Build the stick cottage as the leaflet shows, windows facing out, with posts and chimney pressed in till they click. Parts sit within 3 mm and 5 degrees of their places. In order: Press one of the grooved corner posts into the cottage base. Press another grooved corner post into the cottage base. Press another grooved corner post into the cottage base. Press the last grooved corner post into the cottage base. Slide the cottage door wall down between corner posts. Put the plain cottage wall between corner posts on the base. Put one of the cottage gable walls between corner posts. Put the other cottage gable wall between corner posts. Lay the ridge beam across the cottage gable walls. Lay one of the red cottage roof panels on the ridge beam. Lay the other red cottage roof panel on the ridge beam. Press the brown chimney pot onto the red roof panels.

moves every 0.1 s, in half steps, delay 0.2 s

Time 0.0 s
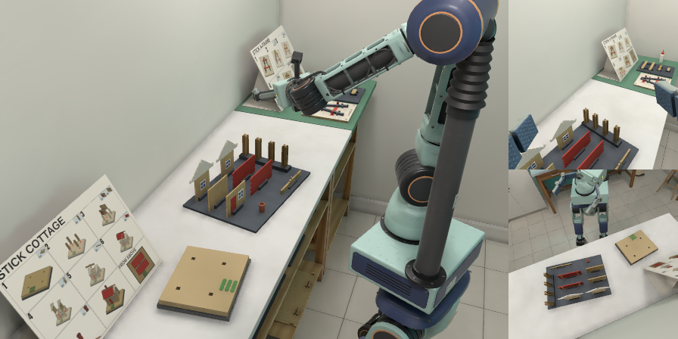C531 R524638588484530594595478523138e611574512

hold
B501498502
B502494507
B504488514
B506482522
B507477528
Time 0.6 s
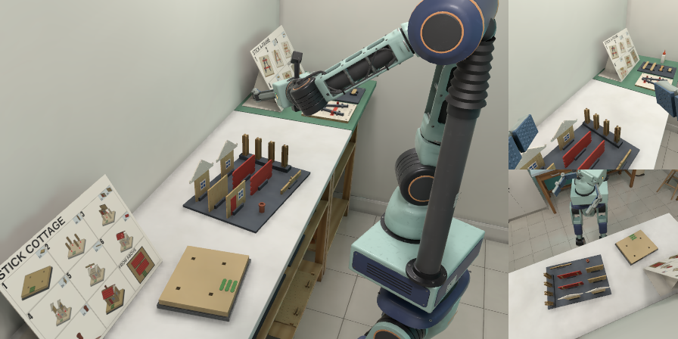C531 R523638588483530594594478524138e612574513

B509473533
B511469538
B512467541
B512466542
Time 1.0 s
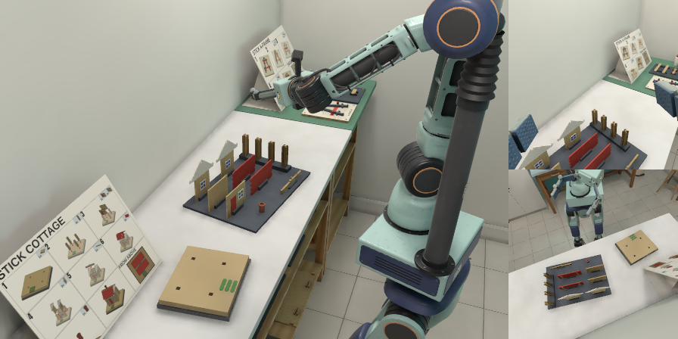C531 R520638591473530592591478534138e616574526

B512465543
B512466542
B511467541
B510470537
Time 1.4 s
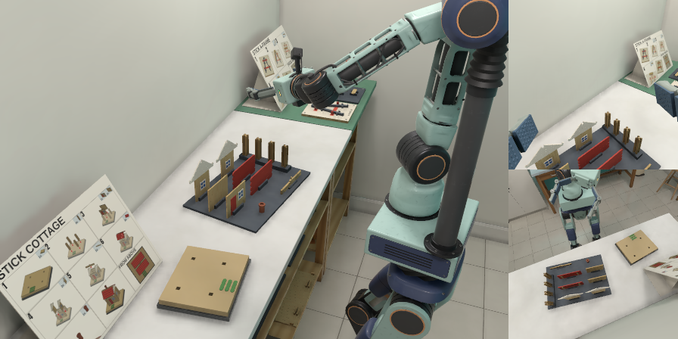C531 R517638593463530588587478544138e619574537

B509473532
B508478527
B506483521
B504489514
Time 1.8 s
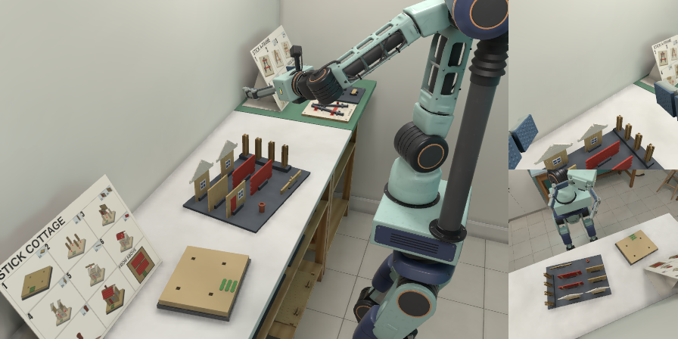C531 R514638596454530583582478553138e621574552

B501495507
hold
hold
hold
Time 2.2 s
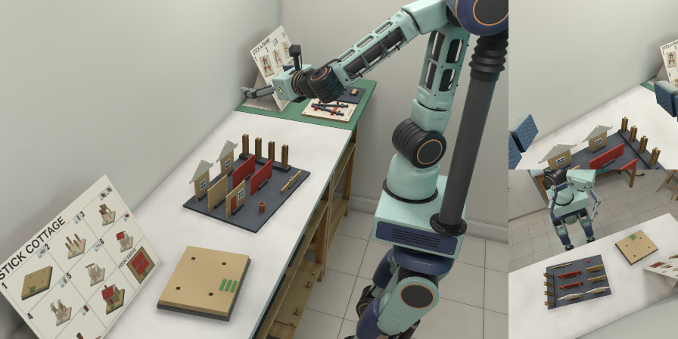C531 R512638596450530582580478556138e621574557

hold
R516504514495504503500
R533510531487510506489
R554516551481516507500
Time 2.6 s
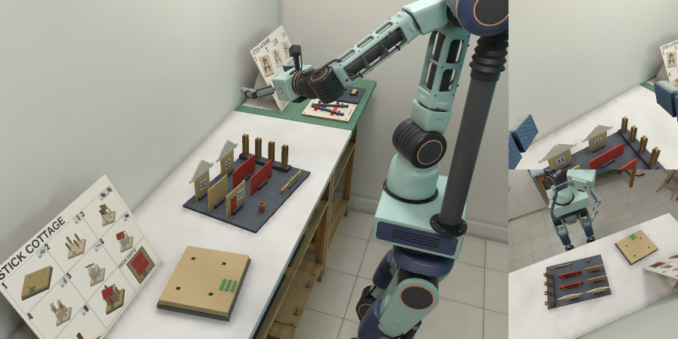C531 R512638596451530582580478556138e621574557

R567524564476520510472
R569534571475522508500
R565544575476526507474
R552556574478526506500
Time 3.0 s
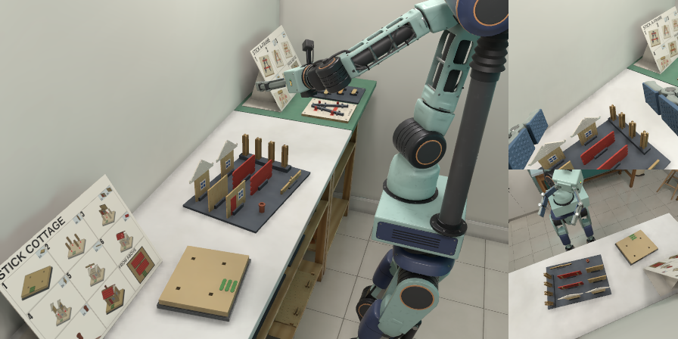C531 R524643608459540582587492548113e630575559

R542568573479528504473
R531578566479528501500
R518588561482528501474
R505594555484530500500
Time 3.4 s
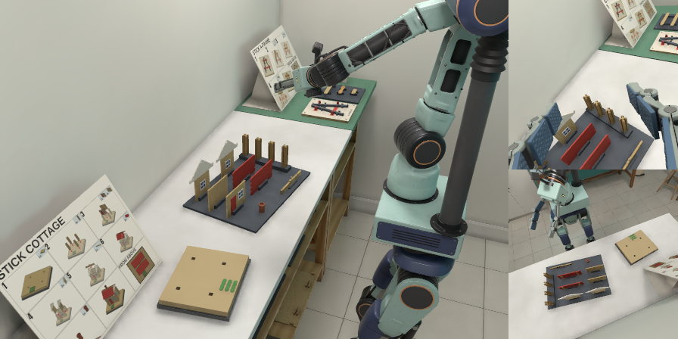C531 R535656624474552581595502530080e631576559

R495596550486532499475
R488600542487532498500
R482602536489532497484
R475604532491534496500
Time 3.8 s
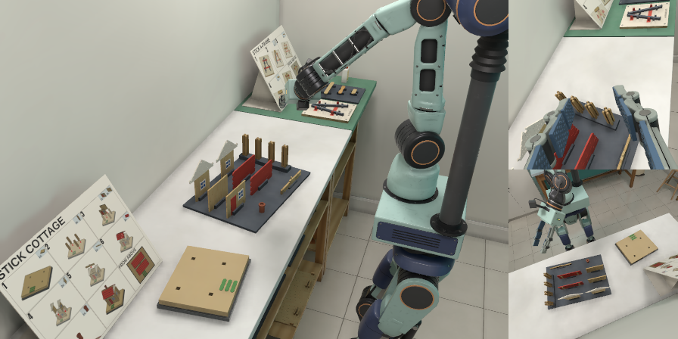C531 R536676636493562578600504506048e607574557

R471604529492536498500e342562509
R472600527496536498500e359574515
R475598524498536497500e375584525
R479596522499534498500
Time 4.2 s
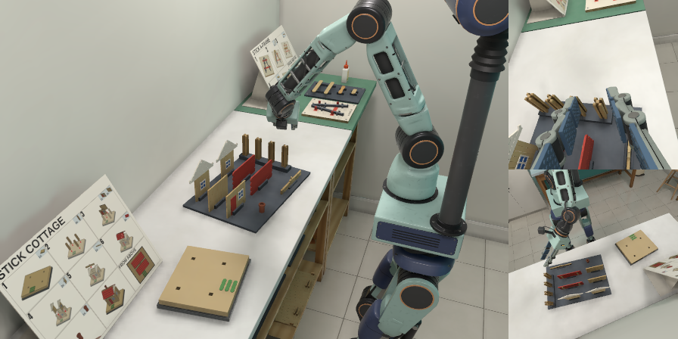C531 R531698643515566574598501479038e572583559

R483590522501532497500
R495568519502526499500
R503546517503518501500
R505520509501508502500
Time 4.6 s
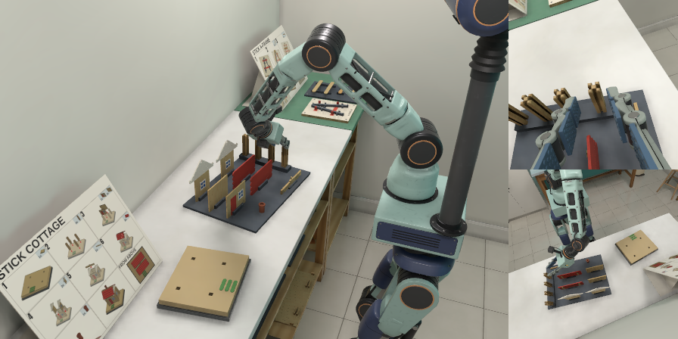C531 R527718648536565567589499454038e547603565

R501506502
R500500500
R500500500500500500500
hold
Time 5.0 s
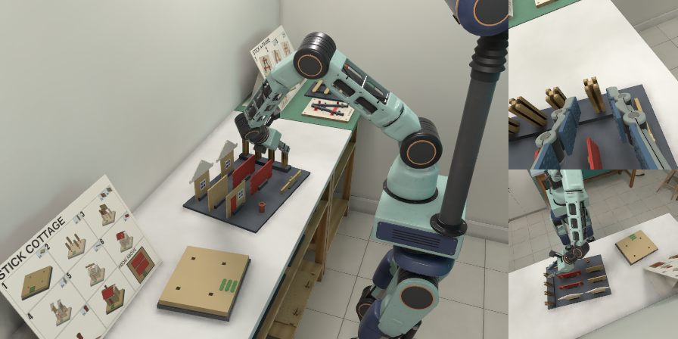C531 R527722650539564566586500449038e542609568

hold
R510512513
R517524525502500499500
R520528530
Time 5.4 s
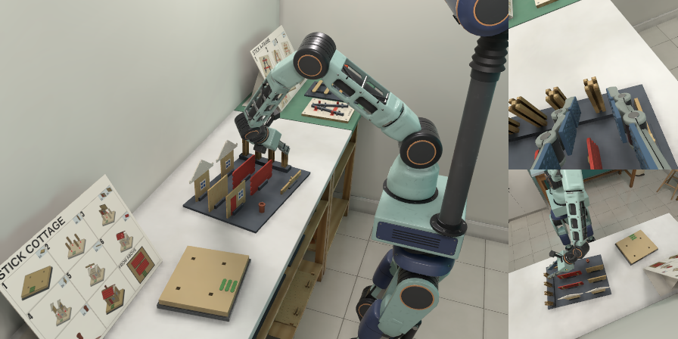C531 R527723650539564566586500449038e542609568

R515524524500500500500
R508514514
hold
hold
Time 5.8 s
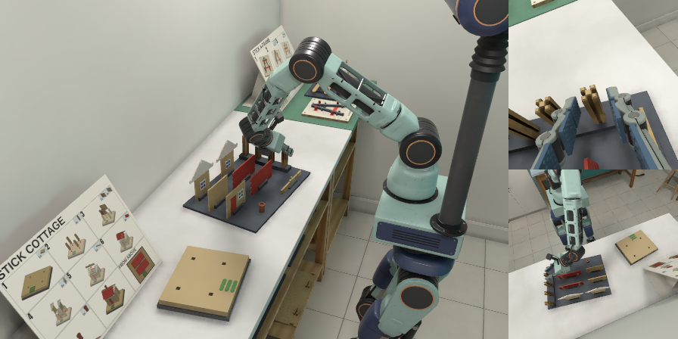C531 R531728655540564566586499449038e540613570

R500500500500500500462
R500500500
hold
hold
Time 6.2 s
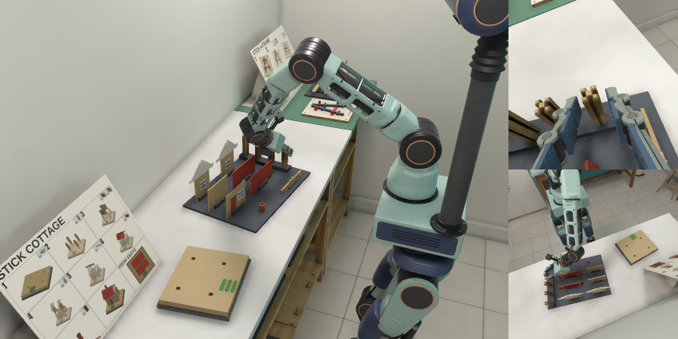C531 R531728656540564566586499449025e540614571

hold
hold
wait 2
R500482500
R499466498500502500500
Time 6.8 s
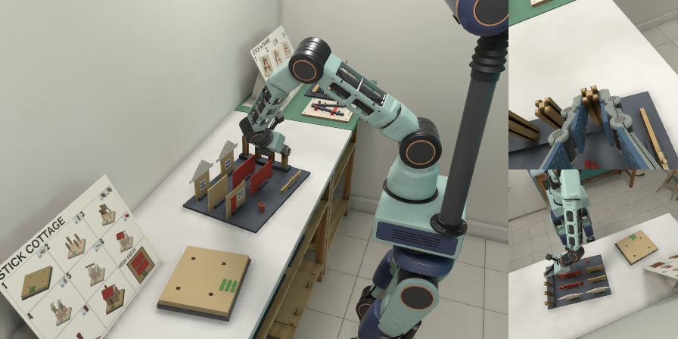C531 R531728656540564566586499449017e540613571

R496466486501510502500
R492478475501520502500
R484482458501528502500
R483484445499534503500
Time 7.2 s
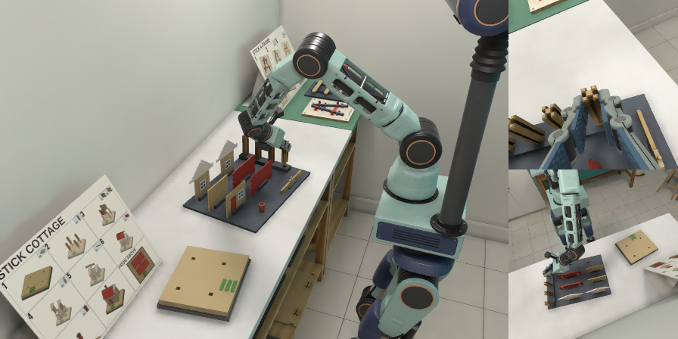C531 R531722654542564564583500445017e542610570

R482484439499538503500
R483484440499538503500
R482486439498538501500
R482486436499538503500
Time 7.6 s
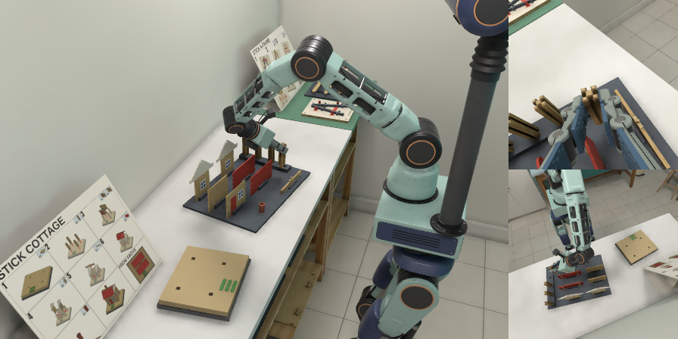C531 R526718640557565550564502423017e540613570

R483488438499538503500
R482488436498538501500
R484488435498538501500
R483488433499540503500
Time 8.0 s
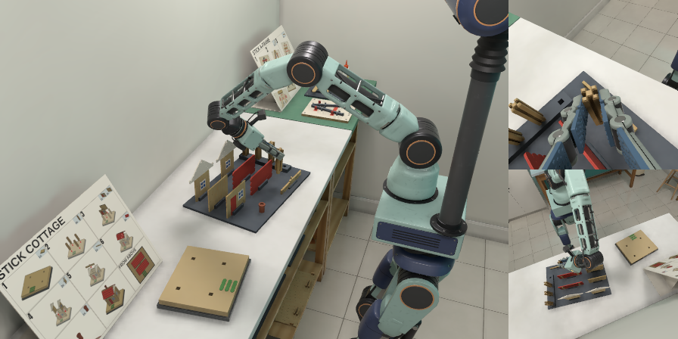C531 R523715628566567534543503410017e539615570

R483488433498540504500
R483490433497538502500
R484492430497538502500
R482492429497538502500
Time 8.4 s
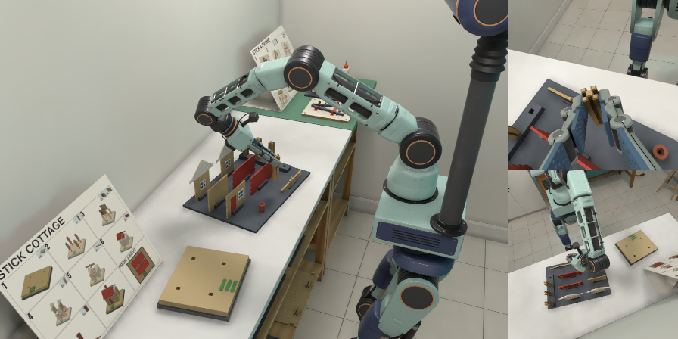C531 R519713613572568513516503401017e537619570

R481492430497538502500
R481492430497540502500
R480494428497540502500
R479494426497538502500
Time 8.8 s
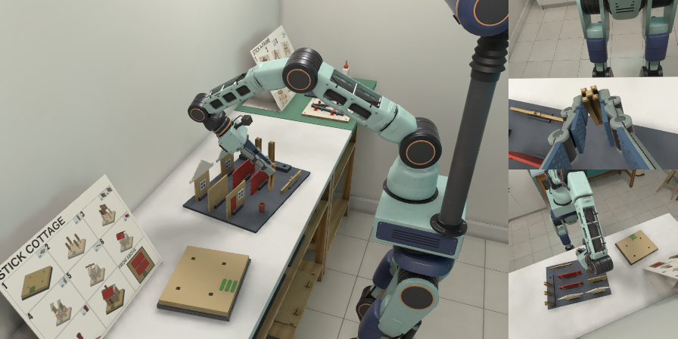C531 R515711597572569492488501401017e536620571

R476496426496538500500
R475498424496538500500
R473498425496538500500
R472500426497538502500
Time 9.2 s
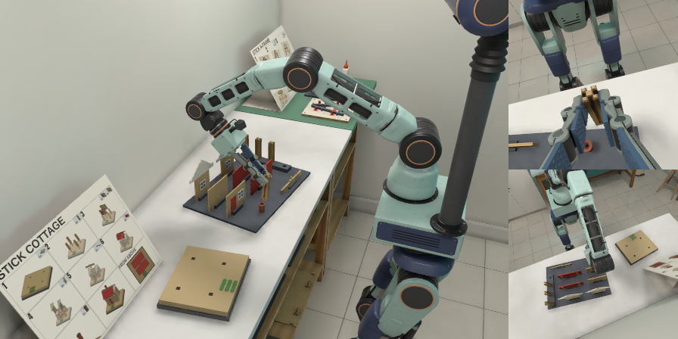C531 R511710581566569471460499408017e536620571

R469502425497540502500e503488486
R466502425496540500500
R462502425497538499500
R459504424498538501500
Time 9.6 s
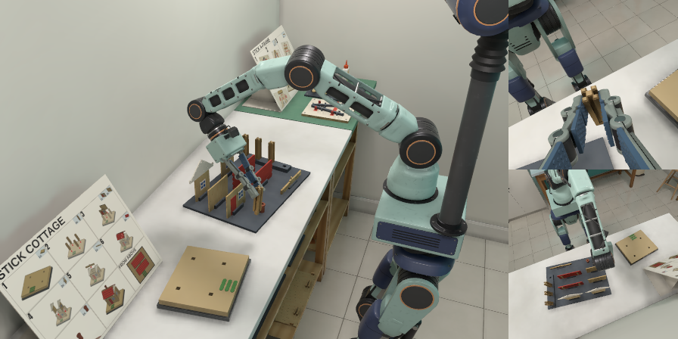C531 R504710563553569450433497426017e537617568

R455506426497538502500
R453508430496538500500
R449508431497538499500
R446508430497540499500
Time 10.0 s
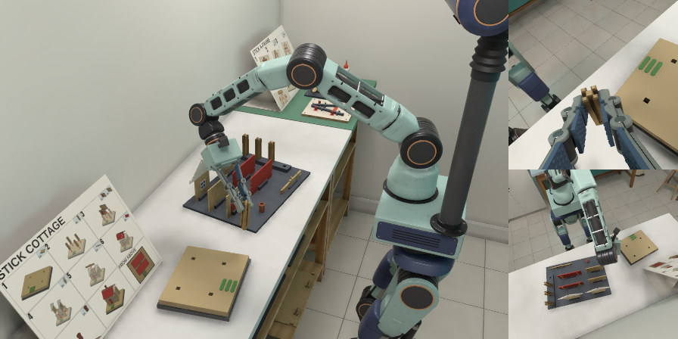C531 R496711548539568437417496444017e538616566

R444508431497540499500
R441510433497538499500
R437512431497538499500
R435512432497538499500
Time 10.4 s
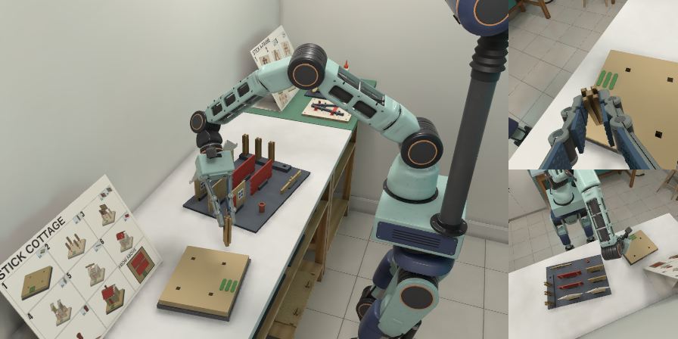C531 R484713533521566428405497470017e538615563

R433512436499538498500e497500469
R431512437499538498500e497502464
R428512439499538498500
R431512444499536498500
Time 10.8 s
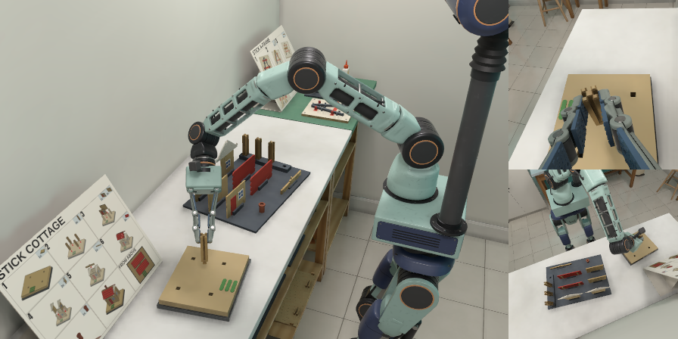C531 R470715518501564424400499498017e537615558

R444512454499528498500
R461514467500520500500
R479508485500512500500
hold
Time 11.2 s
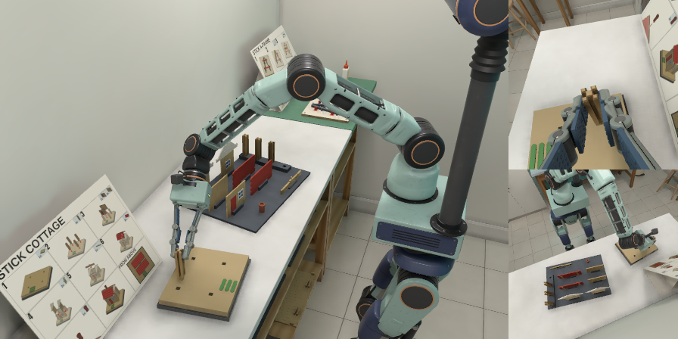C531 R457718506485564425402501520017e536617552

R501500502
hold
R500502500
R500510500
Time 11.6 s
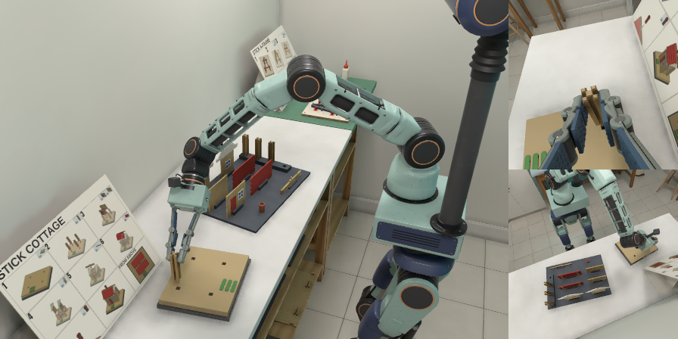C531 R456719505482564425403501524017e536618551

R501520502
R501524502501500502500
R500522500
R500518500
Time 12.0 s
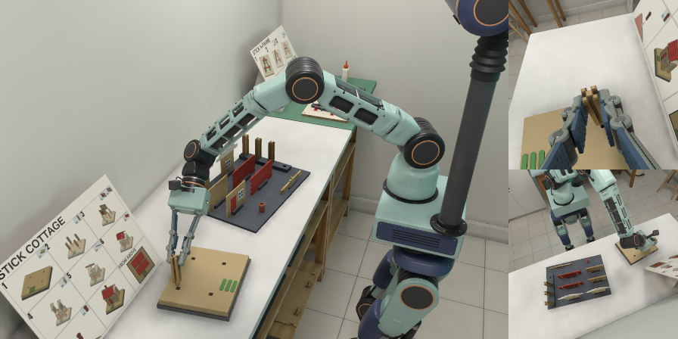C531 R456722506483564425403501524017e535619551

R498514501502500499500
R500514500
R500518500
R500520500
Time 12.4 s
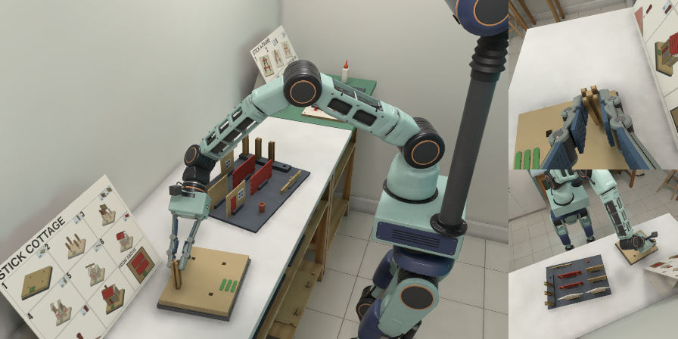C531 R456725506483565426403501524017e534621552

R500518500
R500522500500500500500
R500528500
R500528500
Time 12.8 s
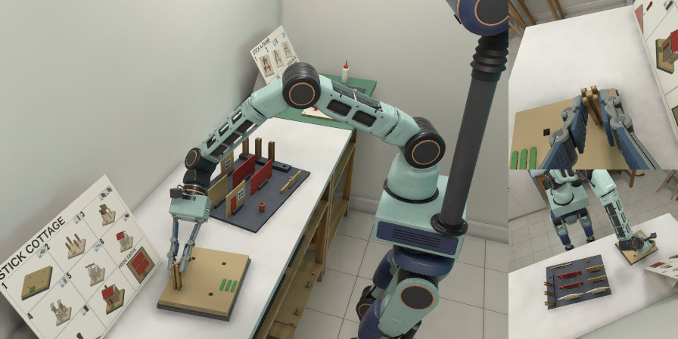C531 R456727506482564425403501524017e533623552

hold
hold
R500512500
R500506500
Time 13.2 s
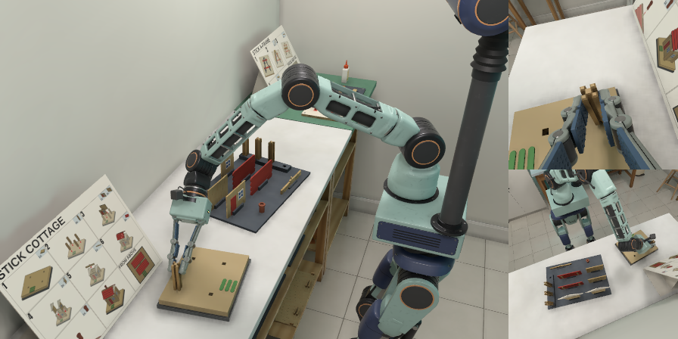C531 R456729506482563425403501524017e532624553

R500500500
R500496500
R498494501
hold
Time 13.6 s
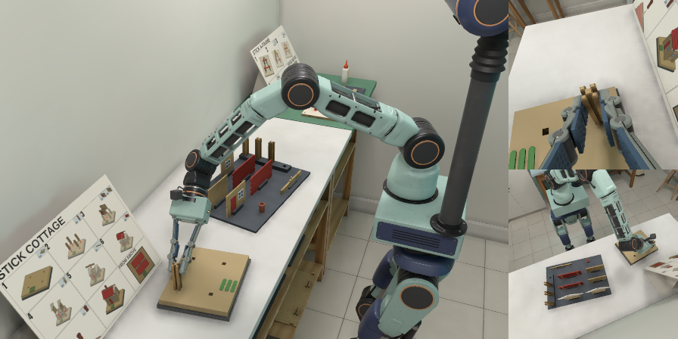C531 R456729506483564425403501524017e532623552

hold
R500494500500500500512
hold
hold
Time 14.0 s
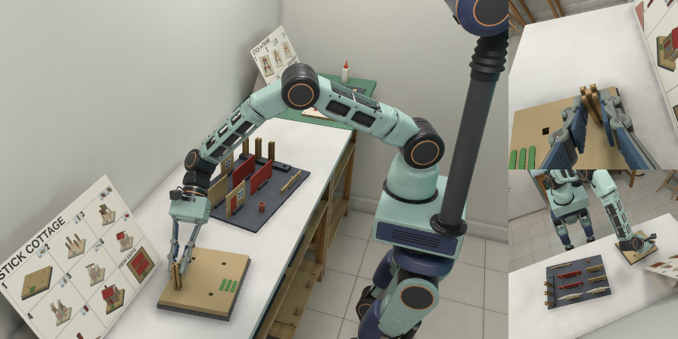C531 R456728506483565426403501523017e533623552

R500502500
hold
hold
hold
R506486517
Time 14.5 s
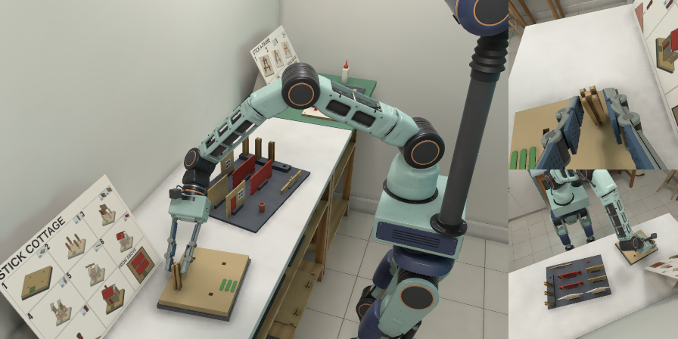C531 R456728505483565426403501523030e533623552

R510472536
R515470547501506502500e517468513
R517480548501512502500e522464513
R527488563499520503500e529458525
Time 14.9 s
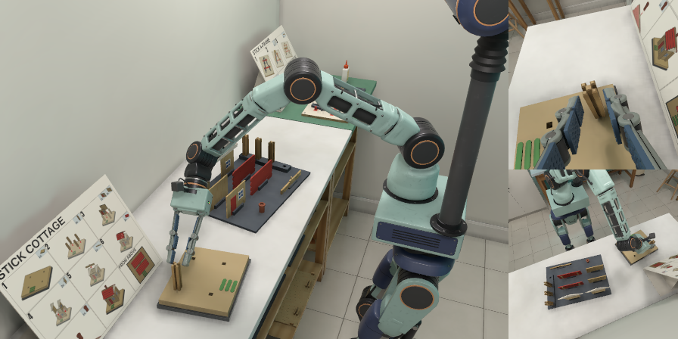C531 R457724511482565426403501524030e534620554

R537490585498528504503e536450537
R546492596498534504500
R548494595499534503500
R552496597498534501500
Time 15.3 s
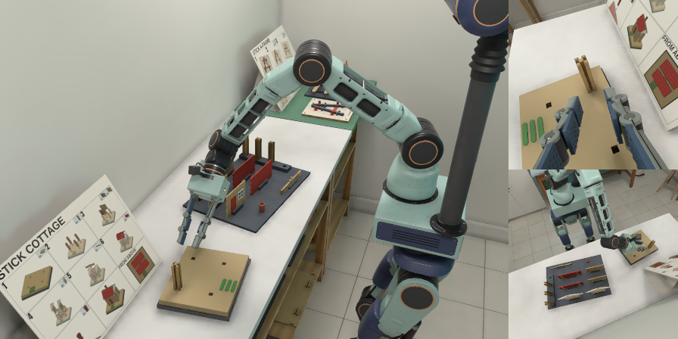C531 R463721526467563430409498541033e540611559

R552494597498536501500
R554496596498536501500e537470527
R554496593498534501503e533476524
R555498595498534501500e531478528
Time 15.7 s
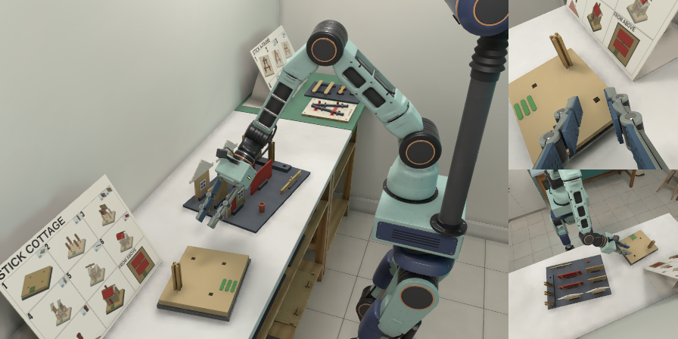C531 R474719548448562441424497565033e550601568

R555496595497534502500e529482529
R558498596496536500500
R557498594497536499500
R557498594499536498500
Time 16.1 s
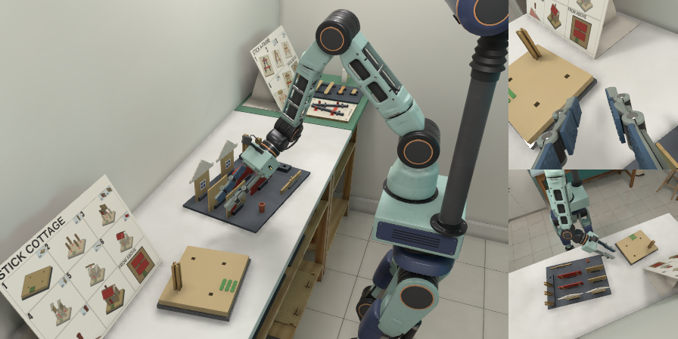C531 R486719569433560456444498583036e557596574

R558500596497536499500
R557500594497534499500
R556500597499536498503
R556500597499536498500
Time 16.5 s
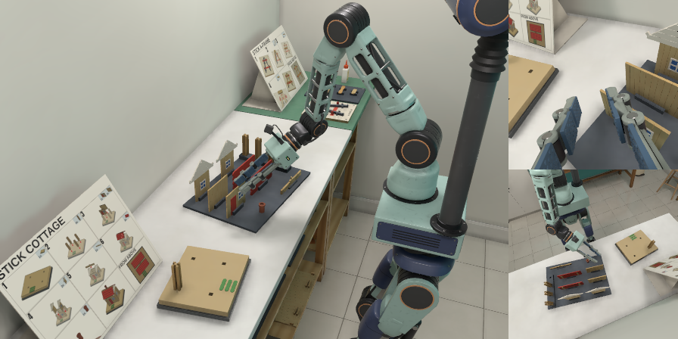C531 R500718592423559477471500596036e564593581

R555502595497534499500
R555502598498536497500
R555504598498536497500e512500516
R550502598498536497500e508504516
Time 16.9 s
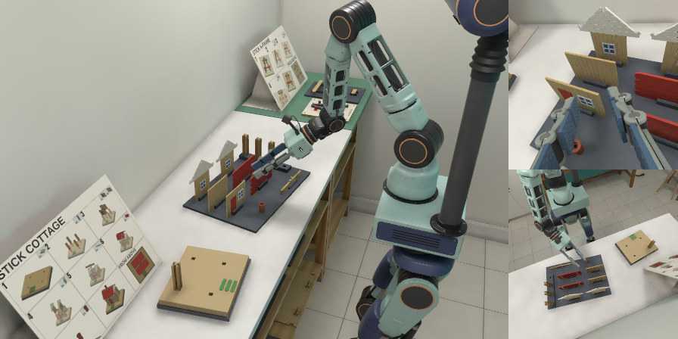C531 R510718611420560495494501600039e567593586

R550504601500536496500
R549506604500538496500
R545508601501536497500
R541508602501536495500
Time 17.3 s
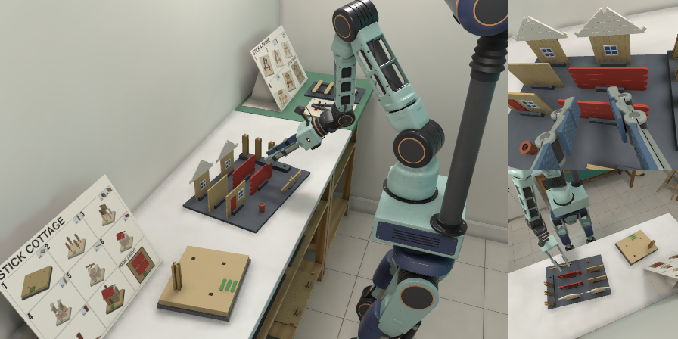C531 R521719633423562515521502598039e570593590

R535508596501534495500
R525510576501528497500
R514510554501520497500
R505506527501510497500
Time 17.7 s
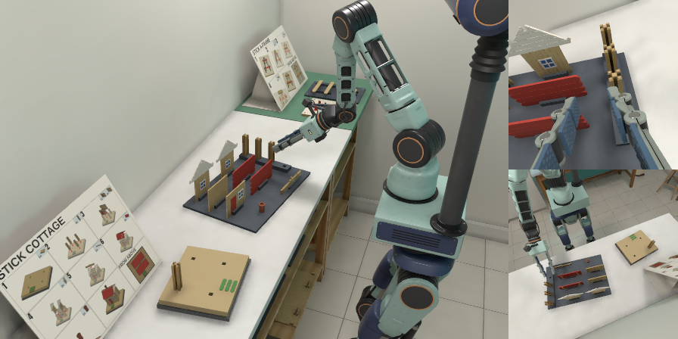C531 R529721654431564534545501589039e570595594

hold
hold
hold
hold
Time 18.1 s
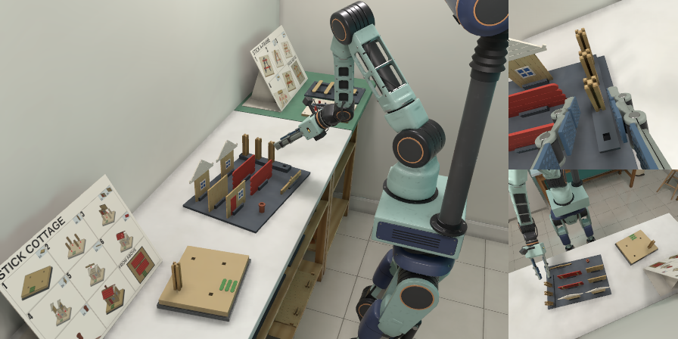C531 R530722660434565538551501586039e569597596

hold
R490510506
R479520515
R475522517
R479520515
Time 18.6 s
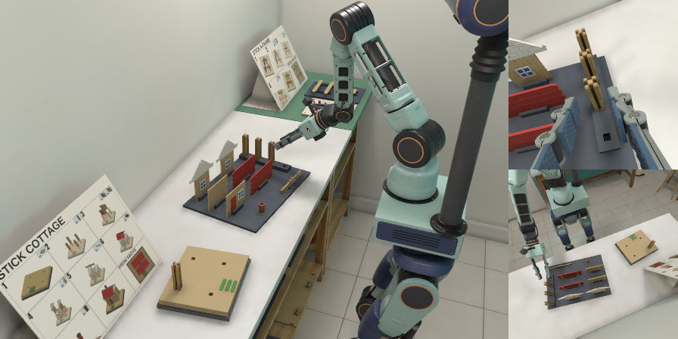C531 R529723660434565538551501586039e567599597

R481518511
R484518508
R490510506
hold
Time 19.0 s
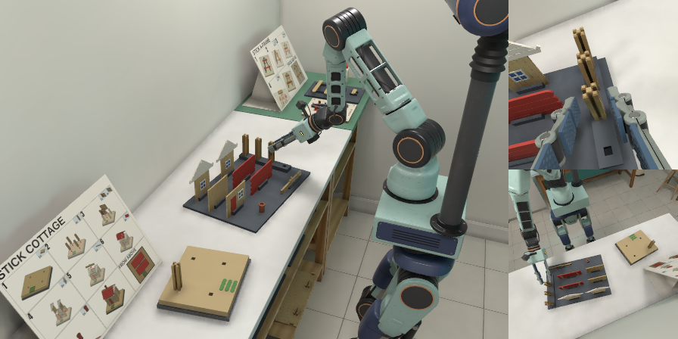C531 R525727663434565538551501586039e564602599

R500500500501500502500
R500500500501500502461
hold
hold
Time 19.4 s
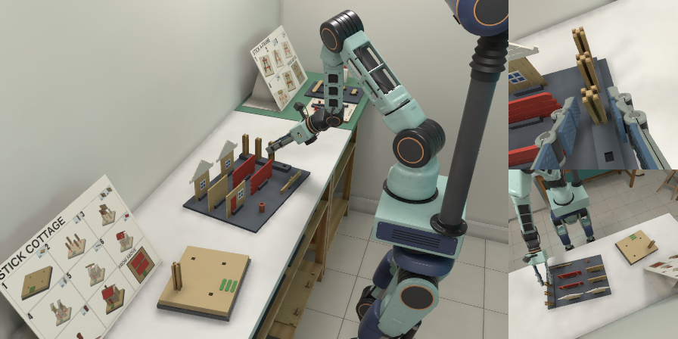C531 R523729664434564538551501586039e563604600

hold
hold
hold
hold
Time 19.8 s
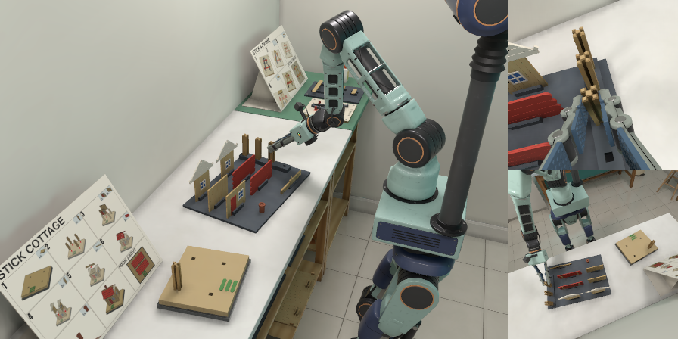C531 R523729664434564539551500586018e563604600

hold
R500480500
R499458498500496500500
R492442486499486498500
R480436470500476500500
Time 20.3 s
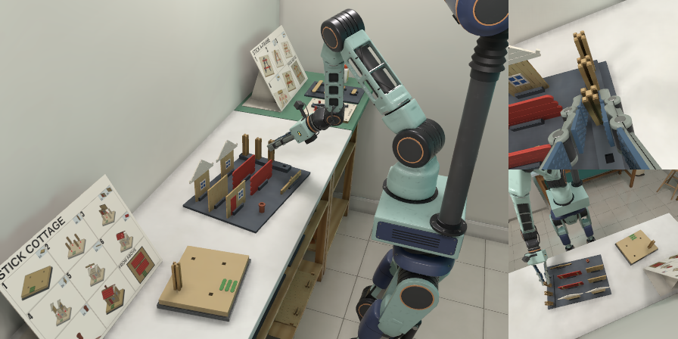C531 R523726664434564538550500586017e564603599

R464434452498468501500
R452438433498464501500
R448448422498462501500
R446456416499462503500
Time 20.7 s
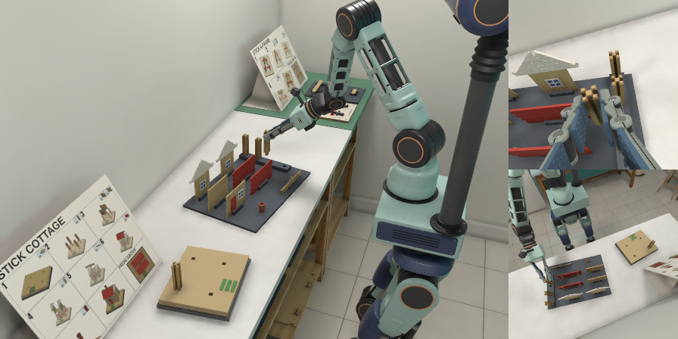C531 R518712656428564525533501594017e572593593

R449464412499462503500
R451470408498462501500
R452476405498462501500
R454480404498462501500e492496479
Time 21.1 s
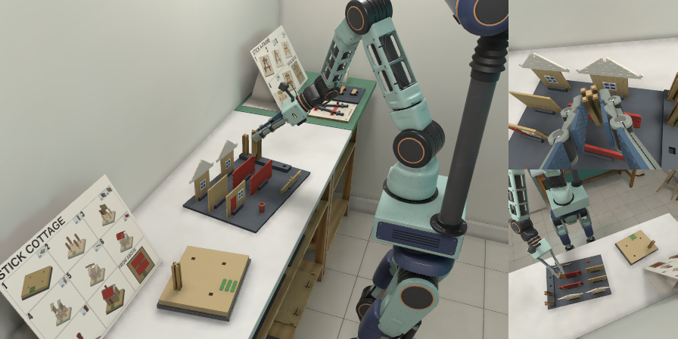C531 R507703637423564504506501600017e577587586

R455488403498462501500e486500481
R456492400499462503500
R458498399499462503500
R458504399498462501500
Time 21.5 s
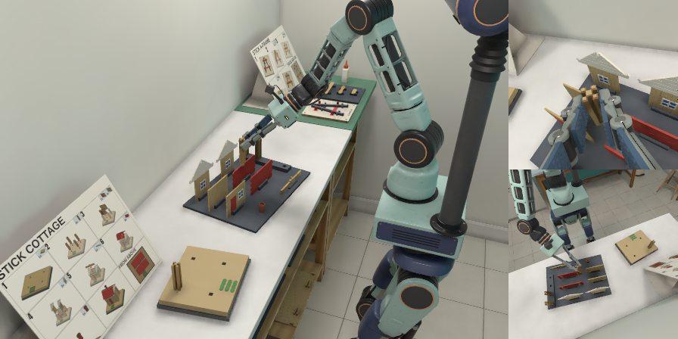C531 R497699616425563482478502597017e576586581

R459510401500462500500
R459514401501462502500
R460516403501464502500
R460520400500462500500
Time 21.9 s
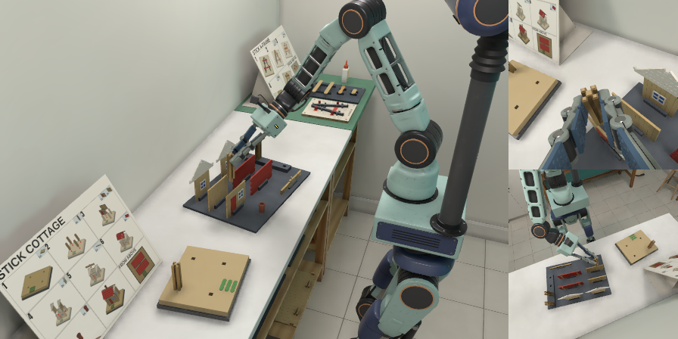C531 R488701591434563459448502585017e570588578

R459522401500462500500
R458526404500464500500
R457530407500464500500
R457532407501462502500e442542481
